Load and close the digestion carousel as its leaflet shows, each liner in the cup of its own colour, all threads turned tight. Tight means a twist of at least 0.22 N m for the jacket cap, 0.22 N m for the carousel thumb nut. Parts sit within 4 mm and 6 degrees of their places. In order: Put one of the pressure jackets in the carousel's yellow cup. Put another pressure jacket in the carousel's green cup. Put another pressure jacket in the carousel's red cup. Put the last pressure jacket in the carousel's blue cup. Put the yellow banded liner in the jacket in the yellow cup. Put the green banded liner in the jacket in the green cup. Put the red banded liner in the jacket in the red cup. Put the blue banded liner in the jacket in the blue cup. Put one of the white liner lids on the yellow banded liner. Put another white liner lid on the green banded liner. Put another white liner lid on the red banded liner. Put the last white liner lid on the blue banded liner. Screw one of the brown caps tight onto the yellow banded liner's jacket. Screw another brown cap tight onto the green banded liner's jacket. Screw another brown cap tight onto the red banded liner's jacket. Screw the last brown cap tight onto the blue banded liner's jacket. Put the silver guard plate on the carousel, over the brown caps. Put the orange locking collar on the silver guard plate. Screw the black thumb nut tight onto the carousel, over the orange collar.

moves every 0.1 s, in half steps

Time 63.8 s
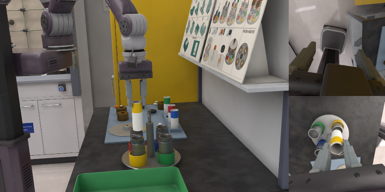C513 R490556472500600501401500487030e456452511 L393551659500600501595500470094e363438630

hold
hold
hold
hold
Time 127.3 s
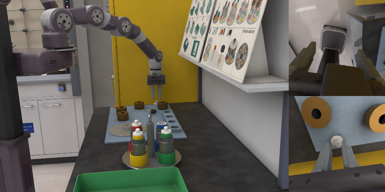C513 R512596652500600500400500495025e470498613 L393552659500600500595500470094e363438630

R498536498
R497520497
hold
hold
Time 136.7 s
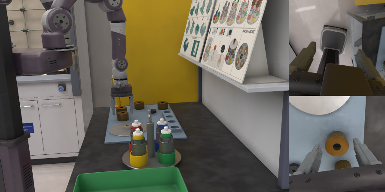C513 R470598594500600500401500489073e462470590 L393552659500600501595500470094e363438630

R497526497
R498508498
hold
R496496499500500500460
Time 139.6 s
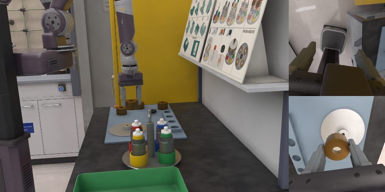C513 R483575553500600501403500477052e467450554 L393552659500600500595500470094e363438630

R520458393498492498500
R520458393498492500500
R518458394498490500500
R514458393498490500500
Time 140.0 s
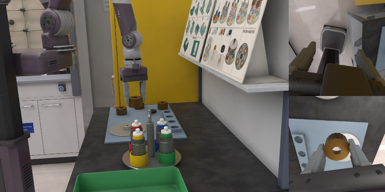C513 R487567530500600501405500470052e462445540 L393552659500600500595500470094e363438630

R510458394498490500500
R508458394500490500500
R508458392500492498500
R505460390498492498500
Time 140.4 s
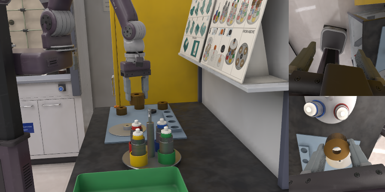C513 R489558507500600501407501464052e457444529 L393552659500600500595500470094e363438630

R501462391498490500500
R499472390498490500500
R497490390498492498500
R495518399498492498500
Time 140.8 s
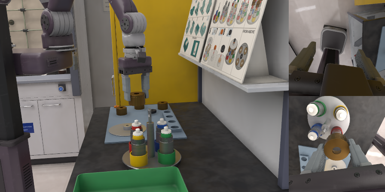C513 R490553487500600501409500458052e455447518 L393552659500600501595500470094e363438630

R494542415498492500500
R495556450
R498554482
R500532498
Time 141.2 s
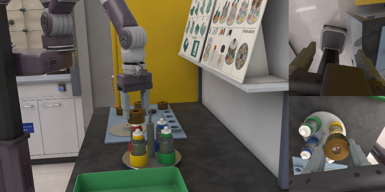C513 R489565472499600501411500454052e457459509 L393551659500600501595500470094e363438630

hold
hold
R497496503
R498502502
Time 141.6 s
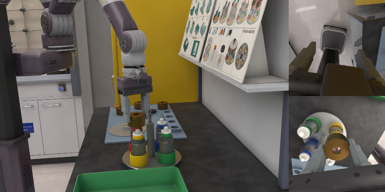C513 R489566472500600500411500454052e457460509 L393551659500600501595500470094e363438630

R500518502
R501536504
R499542504500500498500
R499536504
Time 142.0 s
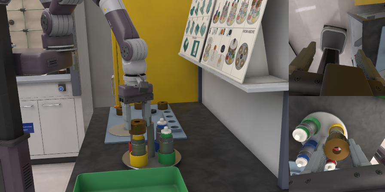C513 R489572473499600500411500454052e458465507 L393551659500600501595500470094e363438630

R498526502
R498516500
R498506500
hold
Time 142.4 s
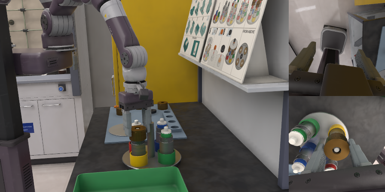C513 R490577473500600500411500454052e459468507 L393552659501600501595500470094e363438630

hold
hold
R498504502500534500500
R498504502500570500500
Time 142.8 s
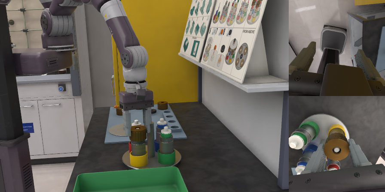C513 R490577473500600500405500470052e459468507 L393552659500600501595500470094e363438630

R498504502500594500500
R498504502500608500500
R498504500500614500500
R498504500500616500500
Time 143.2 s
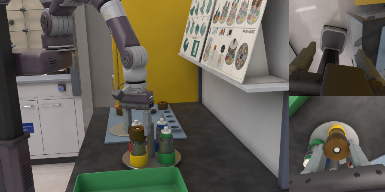C513 R490577473500600500412500548052e459468507 L393552659500600501595500470094e363438630

R498504500500616500500
R498504500500616500500
R498504500500616500500
R498504500500616500500
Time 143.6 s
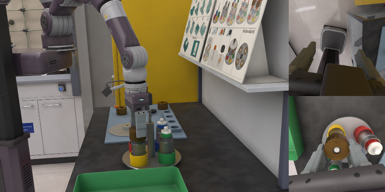C513 R490578473500600500479500598052e459468507 L393552659500600501595500470094e363438630

R498504500500616500500
R498504500500616500500
R496504501500616502500
R496504501500616502500
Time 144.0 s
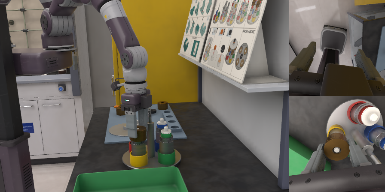C513 R490578472500600500561500579052e459468506 L393552659500600501595500470094e363438630

R496504501500616500500
R496504501500616500500
R496504501500616502500
R496504501500616502500
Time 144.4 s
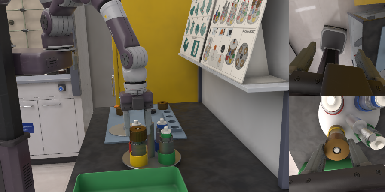C513 R490578472500600500600500505052e459468506 L393552659500600501595500470094e363438630

R497504503500616500500
R497504503500616500500
R497504503500616500500
R497504503500616500500
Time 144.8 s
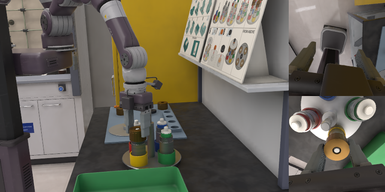C513 R490578472501600499568499427052e459468507 L393552659500600501595500470094e363438630

R497504503502616500500
R497504503502616500500
R497504503500614500500
R498504502500614500500
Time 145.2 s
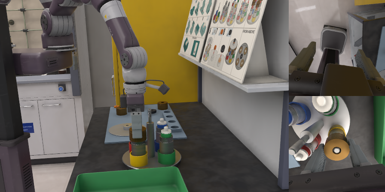C513 R490578473500600499489499401052e459468507 L393552659500600501595500470094e363438630

R498504502502602500500
R498504502502582500500
R498504502500548500500
R498504502500518500500
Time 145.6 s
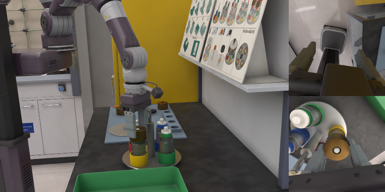C513 R490578473500600499444499417052e460468507 L393552659500600501595500470094e363438630

hold
hold
R498498500
hold
hold
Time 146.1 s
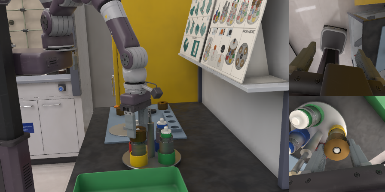C513 R490578473500600500443500418052e459468507 L393551659500600501595500470094e363438630

hold
R498496500
hold
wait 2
R498496500500500500510
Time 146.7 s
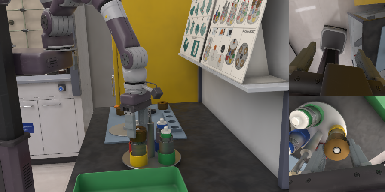C513 R490578473500600500443500418052e459468507 L393551659500600501595500470094e363438630

R498498500500500500508
hold
hold
hold
R498498502500480500500
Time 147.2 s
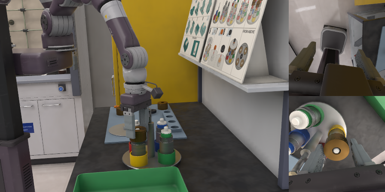C513 R490578472500600500443500418060e459468507 L393551659500600501595500470094e363438630

R498498502500446500500
R498500502500416498500
R498500502502398498500
R498498500502388500500
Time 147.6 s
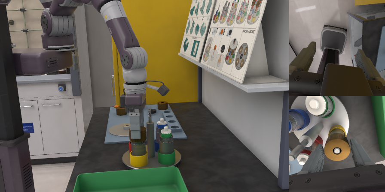C513 R490578473500600500496500400060e459468507 L393551659500600501595500470094e363438630

R498498500500386500500
R498498500500386500500
R498498500500386500500
R498498500500384498500
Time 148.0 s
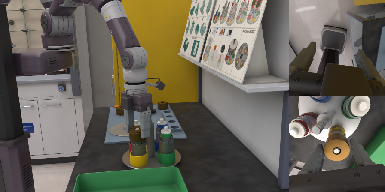C513 R490578473500600500573500432060e459468507 L393551659500600501595500470094e363438630

R498498502500384500500
R498498500500386500500
R498498500502386500500
R498498500502386500500
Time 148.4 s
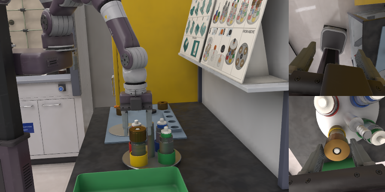C513 R490578473500600500599500512060e459468506 L393551659500600501595500470094e363438630

R498498502500386500500
R498498502500384500500
R498498500500386500500
R498498500500386500500
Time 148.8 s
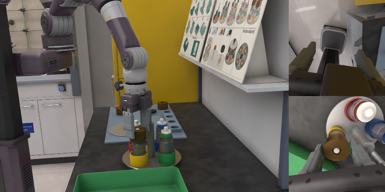C513 R490578473500600500556500583060e459468506 L393551659500600501595500470094e363438630

R498498500500384498500
R498498500500386498500
R496498501500386500500
R498498502500386500500
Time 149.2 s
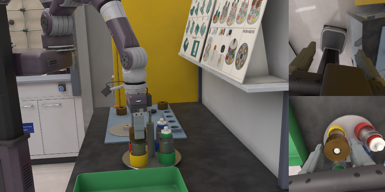C513 R490578473500600500472500596060e459468506 L393551659500600501595500470094e363438630

R498498502500386500500
R498498500500386500500
R498498500500386500500
R498498500500386498500
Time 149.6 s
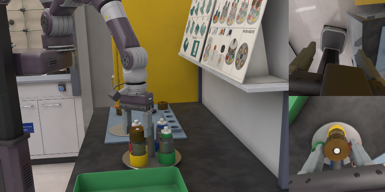C513 R490578473500600500409500542060e459468506 L393551659500600501595500470094e363438630

R498496500500386498500
R498496500500394500500
R498498502500408500460
R498500502500438500460
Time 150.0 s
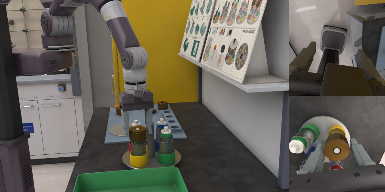C513 R490578473500600500406500465055e459468507 L393551659500600501595500470094e363438630

R498498500500472500460
R498498500500494500490
R498498500500502500490
R498500500500522500490
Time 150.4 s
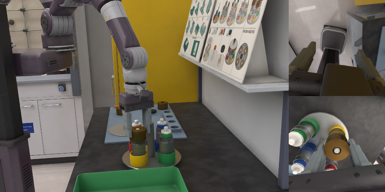C513 R490578473500600500411500454052e459468507 L393551659500600501595500470094e363438630

R498500500500554500500
R498502500500584500500
R498502500500604500500
R498502500500612500500
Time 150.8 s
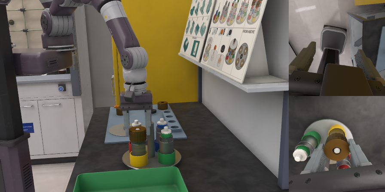C513 R490578473500600500400500510052e459469506 L393552659500600501595500470094e363438630

R498502500500614500500
R498502500500614500500
R498502500500614500500
R496502501500616500500
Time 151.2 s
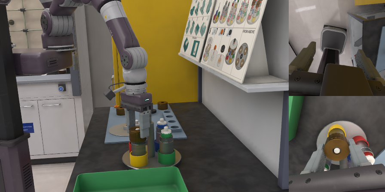C513 R490578473501600500434500575052e459469506 L393552659500600501595500470094e363438630

R496502501500616502500
R496502501500616502500
R497502503500614502500
R497502503500614502500
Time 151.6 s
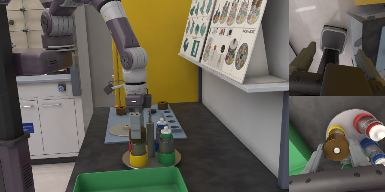C513 R490578473501600500525500597052e459468506 L393552659500600501595500470094e363438630

R497502503500616500500
R497502503500616500500
R498502502500616502500
R498502502500616502500
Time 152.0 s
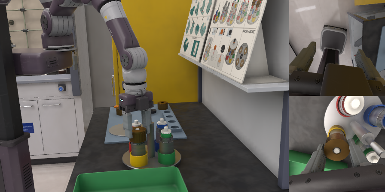C513 R490578473500600500590500544052e460469506 L393551659500600501595500470094e363438630

R498502502500616500500
R498502502500614500500
R498502502500614500500
R498502502500614500500
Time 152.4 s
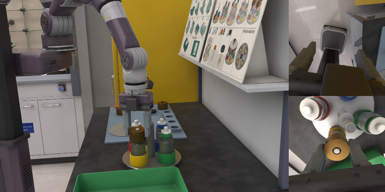C513 R490578473500600499592500461052e460469506 L393551659500600501595500470094e363438630

R498502502500616500500
R498502502502616500500
R498502502500616500500
R498502502500616500500
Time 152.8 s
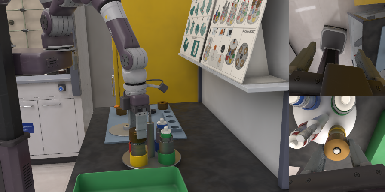C513 R490579473500600499529499404052e460469506 L393551659500600501595500470094e363438630

R498502502500614500500
R500502502502606500500
R500502502500592500500
R500502502500562500500
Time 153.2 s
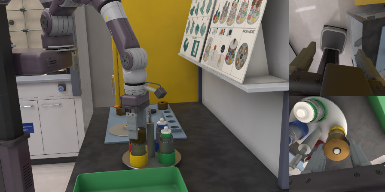C513 R490579473500600500453500412052e460469506 L393551659500600501595500470094e363438630

R498502500500528500500
hold
hold
R498498500
hold
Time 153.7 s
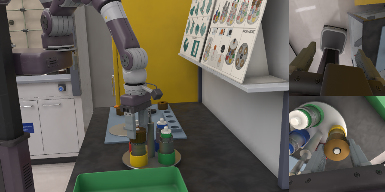C513 R490579473500600500443500418052e460469506 L393552659500600501595500470094e363438630

hold
hold
R498498500500500500510
R498498500500500500508
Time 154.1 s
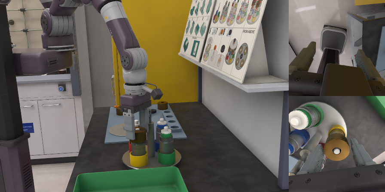C513 R490579473500600500443500418061e460469506 L393551659500600501595500470094e363438630

R498498500500496500500
R498498500500470500500
R498498502500436500500
R498498502502408500500
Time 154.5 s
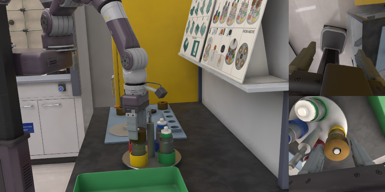C513 R490579473500600500472500404060e460469506 L393551659500600501595500470094e363438630

R498498500502394500500
R498498500500388498500
R498498500500386498500
R498498500500384500500
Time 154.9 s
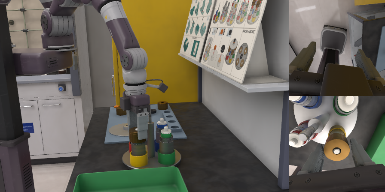C513 R490579473500600500553500415060e459469506 L393551659500600501595500470094e363438630

R498498502500386500500
R498498502502386500500
R498498500502386500500
R498498500500386500500
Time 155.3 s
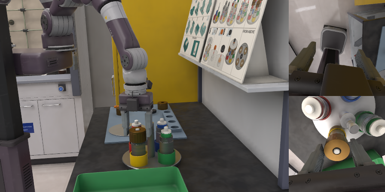C513 R490579473500600500599500485060e460469506 L393551659500600501595500470094e363438630

R498498500500384498500
R498498500500384500500
R498498500500386500500
R498498502500386500500
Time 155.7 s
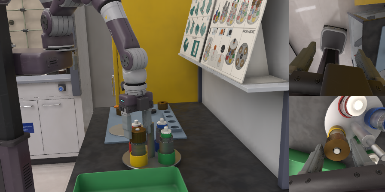C513 R490579473500600500575500566060e460469506 L393551659500600501595500470094e363438630

R498498502500386500500
R498498500500384500500
R498498500500386500500
R498498500500386500500
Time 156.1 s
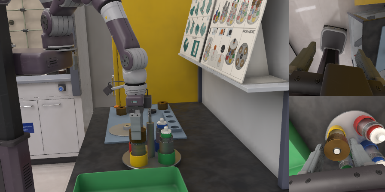C513 R490579473500600500509500600060e460469506 L393551659500600501595500470094e363438630

R498498500500386500500
R498498500500384500500
R498498502500386500500
R498498502502386500500
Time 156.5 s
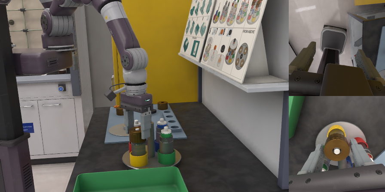C513 R490579473500600500430500572060e460469506 L393551659500600501595500470094e363438630

R498498500502386498500
R498498500500384498500
R498498500500386498500
R498498500500398500500
